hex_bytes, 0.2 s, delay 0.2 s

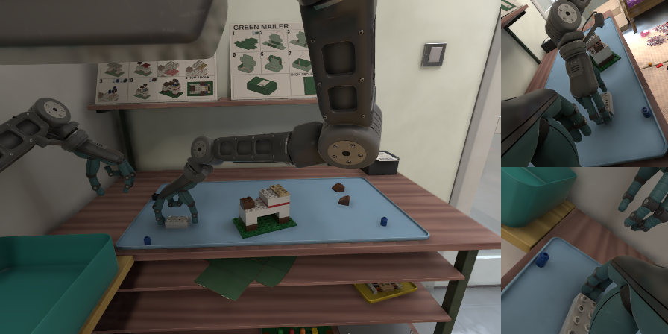R -217 374 623, 0 100 0, -100 0 5, 81, tips 15 -2 124, 24 95 126, 6 95 125, -10 40 66. L -373 273 613, 0 100 0, -93 0 -36, 43, tips 15 -18 124, 24 -76 125, 7 -76 125, -10 -40 66. Base. Camera 399, -1 34 94, 100 3 0

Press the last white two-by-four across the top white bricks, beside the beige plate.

7F97FE8068008008005048018258017FF7E48008007DF8008008008008008008008008008008D9800800800800800800800800800800800800800800800
